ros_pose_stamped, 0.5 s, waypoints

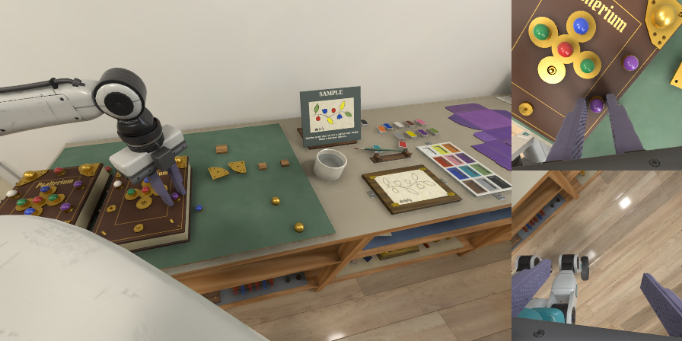R 311 -309 295, 0 0 -100, -17 -98 0, 128. L 310 352 84, 1 0 -100, 99 -10 1, 29. Base. Head 27 46. Camera 142 37 476, 62 32 -72, 46 -89 0
right_pose: {position: {x: 0.3108, y: -0.3091, z: 0.2948}, orientation: {x: -0.996, y: 0.087, z: 0.000, w: 0.001}}
right_gripper: {position: 0.1280}
left_pose: {position: {x: 0.3099, y: 0.3518, z: 0.0843}, orientation: {x: 0.743, y: 0.669, z: 0.002, w: 0.003}}
left_gripper: {position: 0.0286}
base: {forward: 0.0000, left: 0.0000, turn_left: 0.000}
head: {pan: 0.473, tilt: 0.803}

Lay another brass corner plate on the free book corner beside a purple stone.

right_pose: {position: {x: 0.3109, y: -0.3091, z: 0.2949}, orientation: {x: -0.996, y: 0.087, z: -0.001, w: 0.001}}
left_pose: {position: {x: 0.3099, y: 0.3514, z: 0.1302}, orientation: {x: 0.743, y: 0.669, z: 0.002, w: 0.002}}
